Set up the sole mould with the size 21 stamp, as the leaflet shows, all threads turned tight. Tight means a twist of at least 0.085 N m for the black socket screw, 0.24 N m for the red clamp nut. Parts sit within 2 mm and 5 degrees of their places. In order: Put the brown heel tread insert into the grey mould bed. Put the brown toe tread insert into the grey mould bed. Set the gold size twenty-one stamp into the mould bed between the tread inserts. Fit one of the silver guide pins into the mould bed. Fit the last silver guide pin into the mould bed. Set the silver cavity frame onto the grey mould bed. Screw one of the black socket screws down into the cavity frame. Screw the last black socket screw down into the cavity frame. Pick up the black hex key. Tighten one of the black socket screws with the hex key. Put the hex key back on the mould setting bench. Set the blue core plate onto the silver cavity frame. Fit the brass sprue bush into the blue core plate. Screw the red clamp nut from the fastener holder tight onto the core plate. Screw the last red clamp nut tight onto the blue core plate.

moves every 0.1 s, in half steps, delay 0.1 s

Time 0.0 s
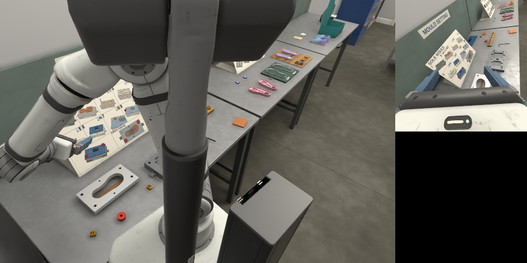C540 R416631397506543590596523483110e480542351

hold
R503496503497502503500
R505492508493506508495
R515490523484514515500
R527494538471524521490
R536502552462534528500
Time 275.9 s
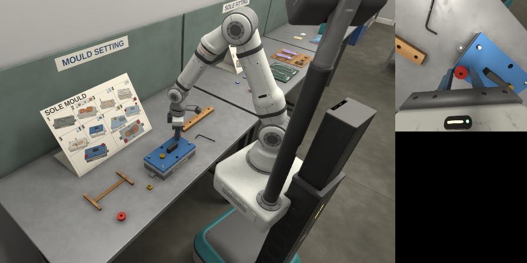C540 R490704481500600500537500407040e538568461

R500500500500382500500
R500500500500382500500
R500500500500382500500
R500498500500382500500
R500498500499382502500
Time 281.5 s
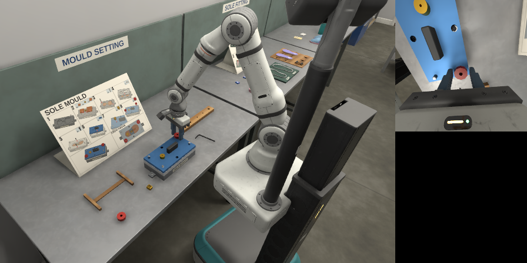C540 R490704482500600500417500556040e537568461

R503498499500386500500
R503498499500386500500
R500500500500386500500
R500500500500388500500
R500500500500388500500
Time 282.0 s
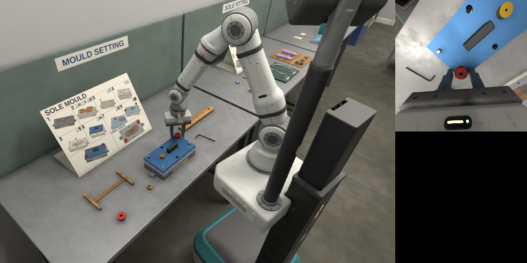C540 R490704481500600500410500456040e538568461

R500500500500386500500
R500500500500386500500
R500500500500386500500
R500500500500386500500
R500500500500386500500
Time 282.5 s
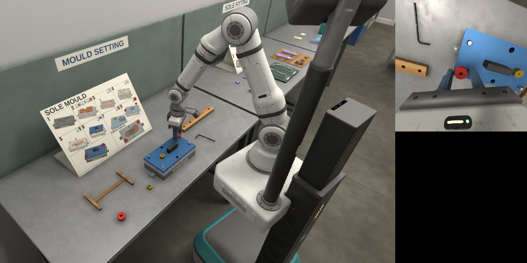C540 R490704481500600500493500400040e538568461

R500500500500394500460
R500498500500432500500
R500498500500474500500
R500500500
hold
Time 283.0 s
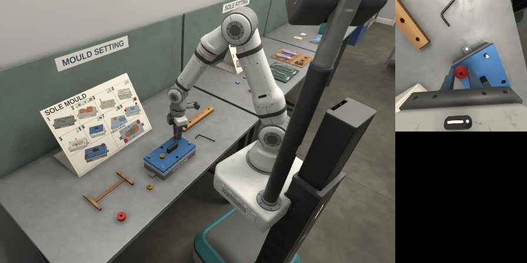C540 R490704481500600500543500410030e538568461

hold
R500500500500508500500
R500500500500544500500
R500500500500584500500
R500500500500606500500
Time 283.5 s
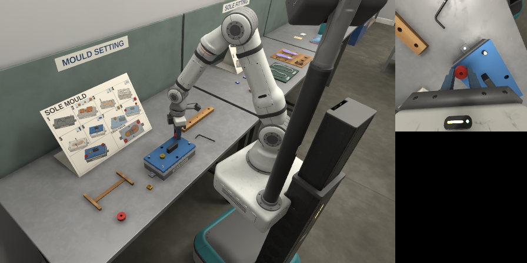C540 R490704481500600500503500400030e538568461

R500500500501610498500
R500500500501608498500
R500500500500608500500
R500500500500610500500
R500500500500610500500
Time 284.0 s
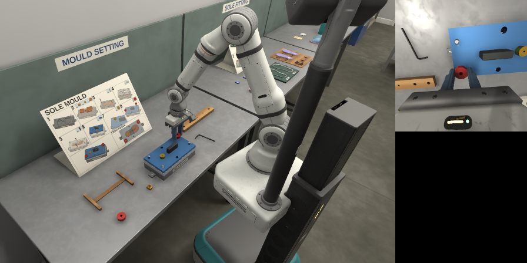C540 R490704482500600500423500436030e538568461

R500500500500608500500
R500500500500608500500
R500500500500608500500
R500500500500610500500
R500500500500610500500
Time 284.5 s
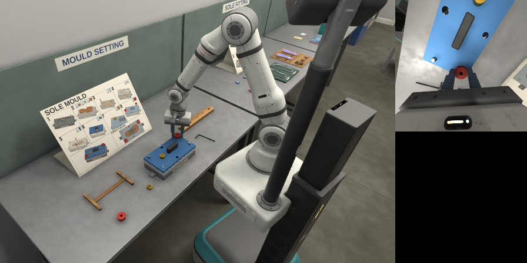C540 R490704482500600500405500530030e538568461

R500500500498608499500
R498500499498608499500
R498500499501602498500
R498500499501568498500
R500500500500528500500
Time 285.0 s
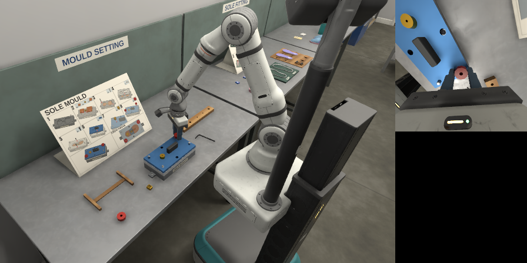C540 R490704481500600500460500592031e537568461

hold
hold
R502500501500502500510
R502500501500502500509
hold
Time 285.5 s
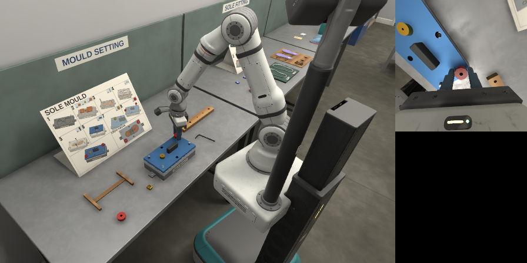C540 R490704481500600500463500593041e538568461

hold
R500492500
R500480500
R496464494501494503500
R489452483504482508500
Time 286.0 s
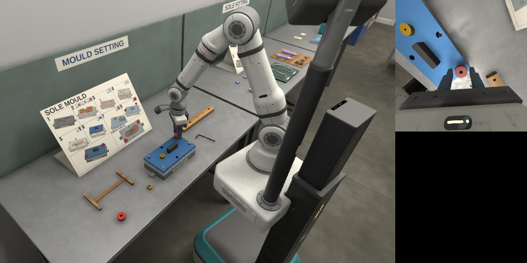C540 R490700481499600500462499592040e541566460

R481452465508464514500
R471460446511444521500
R461472432512432524500
R459480425513426522500
R458484423515424518500
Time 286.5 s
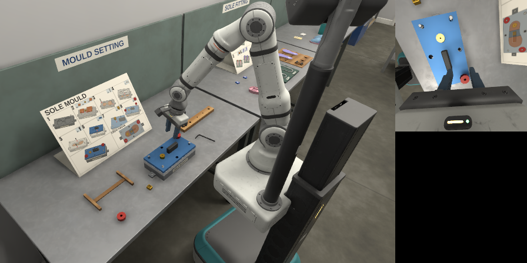C540 R481690465478598505419479555040e550561450

R459488421516422514500
R460492419517422513503
R460496417516422508500
R461500415518422504500
R459502414518422503500
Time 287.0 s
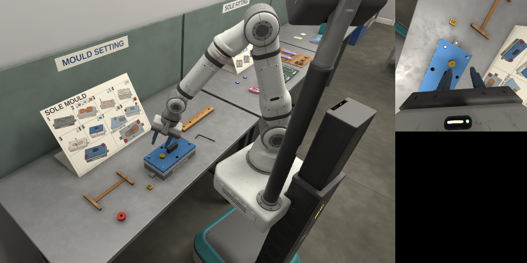C540 R471689445469595502405469492043e548561442

R460504413516422502500
R460504413516422502500
R460508413518422503500
R461510411519422505500
R461514409520422503500
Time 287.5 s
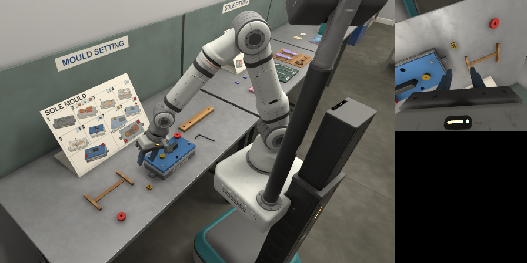C540 R460691422468595495437475427043e539565434

R461516409519422501500
R461520411518422496500
R462524411519424490500
R466530413519424484500
R470538414518426479500
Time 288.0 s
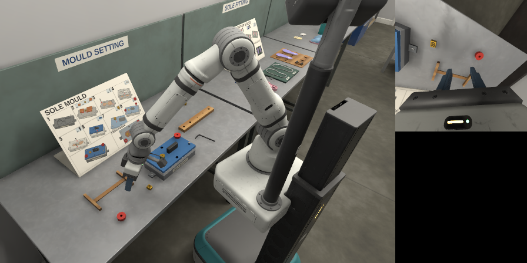C540 R450697398479598493501493400043e526575423

R472546426517434477500
R479552441515446476500
R487550461510462480500
R493540478504480489500
R496524492501492496500
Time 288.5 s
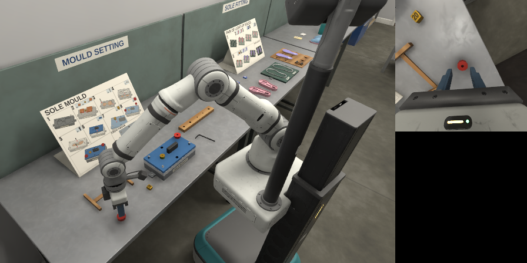C540 R445709384500600500542500409043e512591412

hold
R500502500
hold
hold
hold
R502506501500492500500
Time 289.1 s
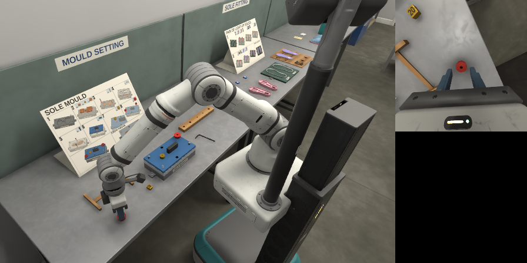C540 R445710384500600500543500410043e511592411

R502514501500484500500
R503526499500476500500
R503530499500474500500
R503528499500482500500
R502522501
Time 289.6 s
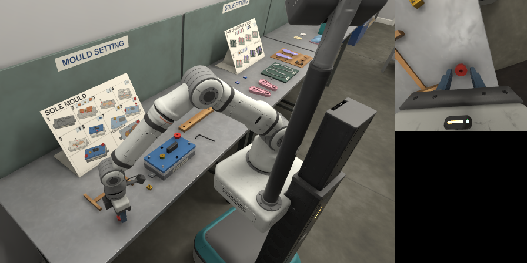C540 R446717384500600500559500419043e509595410

R500512500
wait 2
R500500500500500500460
R500500500500500500460
R500500500500500500460
hold
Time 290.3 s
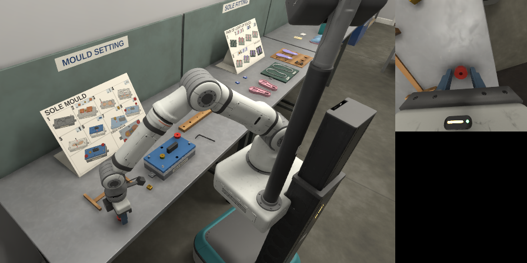C540 R446718384500600500559500419038e508596410

R500498500500500500467
hold
hold
R500500500
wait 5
R502486501
R501472503499496504500
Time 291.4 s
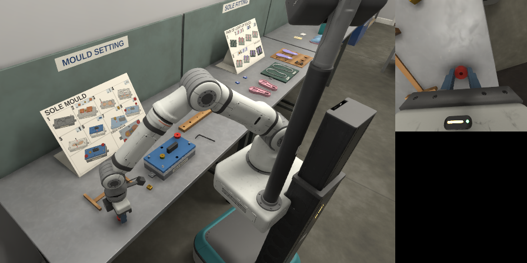C540 R446718384500600500559500419030e509595410

R506454513495484513500
R512444526493470525500
R517442540494452534500
R524450550499440538500
R530458558507432533500
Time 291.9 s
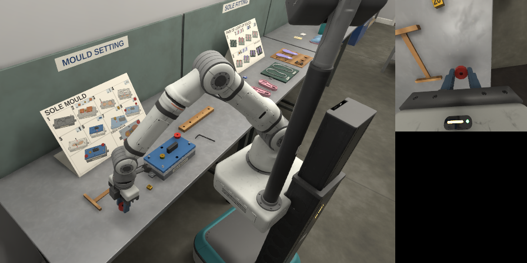C540 R449704392478597492581514443030e522579418

R535462562516430527500
R536468564521428518500
R539474568526428512500
R541478568530426507500
R544482570530426505500
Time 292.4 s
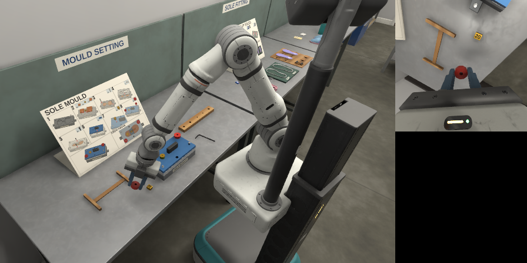C540 R458697407468594491595532501030e534568429

R544484570529426502500
R544488570529428498500
R545492568528428487500
R546496566525430477500
R542498560517438470500
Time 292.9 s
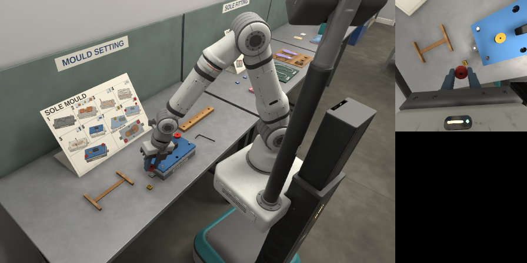C540 R470693425477597496572520567030e542564436

R539502551513448466500
R528508534508462473500
R516510519504478482500
R509508510502490490500
hold
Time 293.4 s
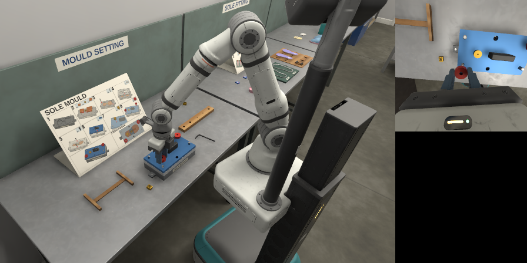C540 R478695435500600500546500589030e538565439

hold
hold
hold
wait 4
R500508500
R499518502
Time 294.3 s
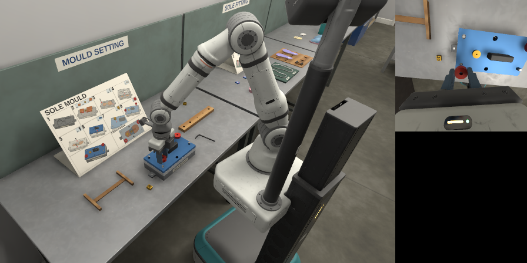C540 R478696436501600500545500589030e537566439

R497526501
R499528502
R500522500
R500514500
R500510500
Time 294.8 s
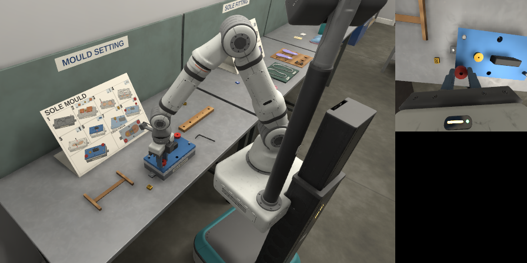C540 R478702436501600500545500589030e533568439

R500508500
R499508502
R499502502
hold
hold
hold
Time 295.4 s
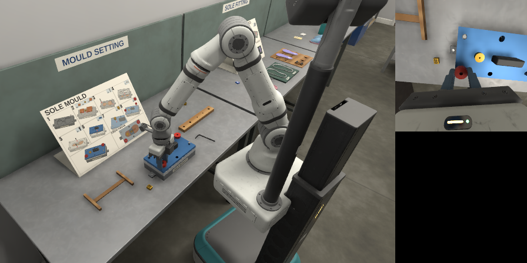C540 R478702435501600500545500589030e532569439

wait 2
R500502500501506503500
R500502500502546501500
R499502502500590500500
R499502502500612500500
R499502502500616500500
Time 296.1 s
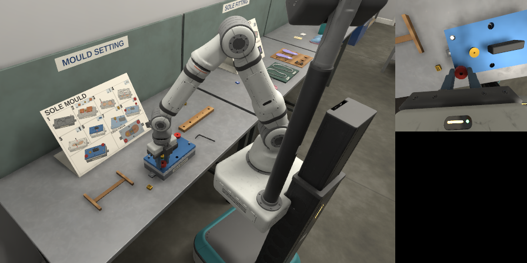C540 R478702435500600500584500554030e532568439

R499502502500618500500
R499502502501618498500
R499502502501618498500
R499502502500618500500
R500502500500618500500
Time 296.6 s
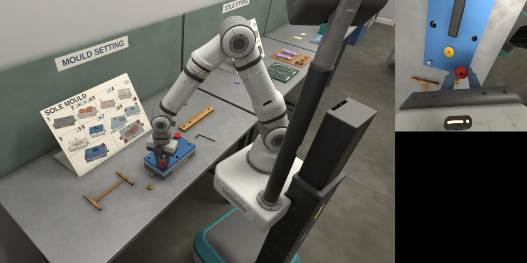C540 R478703435500600500588500452030e532568439

R500502500501616498500
R499502502501616498500
R499502502500618500500
R499502502500618500500
R499502502501618498500
